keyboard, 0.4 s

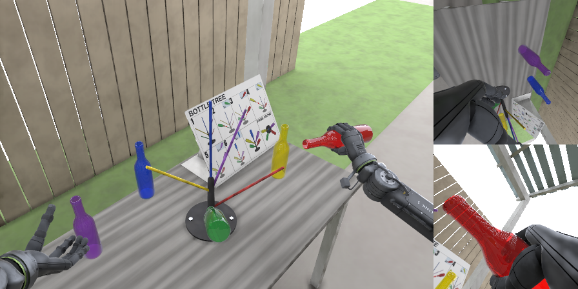R 345 588 833, -38 37 85, -9 -93 36, 29, tips 13 16 103, 16 60 104, 4 55 104, -10 60 102, -23 71 92. L -285 507 424, 18 -12 98, -14 -98 -10, 81, tips 13 10 103, 18 -89 104, 3 -90 105, -11 -90 102, -24 -88 86. Base. Camera 876, 0 60 80, 100 -1 0

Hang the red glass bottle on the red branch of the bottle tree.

R> a19 r28 s33 i17 e9 l21 x15 little 0 -2 -1
